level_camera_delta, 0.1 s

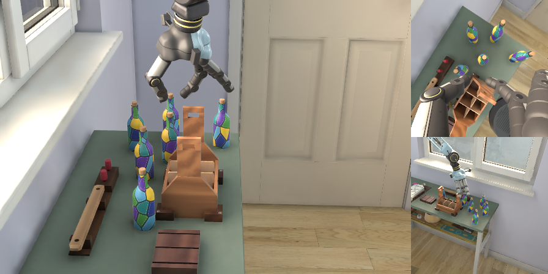R -65 453 1213, -16 94 29, 88 1 47, 32, tips 0 -32 176, 30 119 162, 0 23 177, -30 123 158. Base. Camera 670, 0 42 91, 100 -1 0

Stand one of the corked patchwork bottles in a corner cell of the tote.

R491524533508489503498t500504500i500505495m500500500r500501499 B500500500
